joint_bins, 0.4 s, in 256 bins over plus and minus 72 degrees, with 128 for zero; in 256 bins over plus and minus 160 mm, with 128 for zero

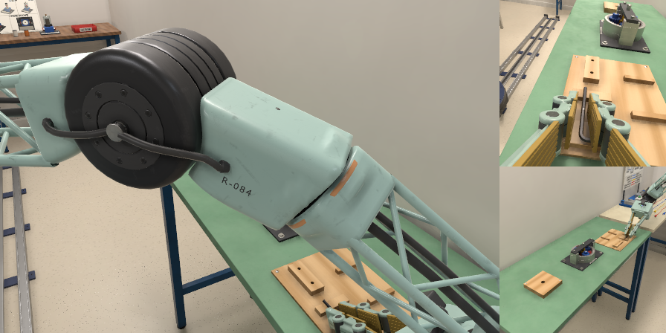R joints 55 76 51 36 102 34, 666 -567 34, 11 86 -51, 99 -13 0, 16. Torso joints 155. Base. Camera 256 -854 575, 52 71 -47, 80 -59 0

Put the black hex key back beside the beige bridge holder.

126 114 140 120 114 129 44 128 128 128 128
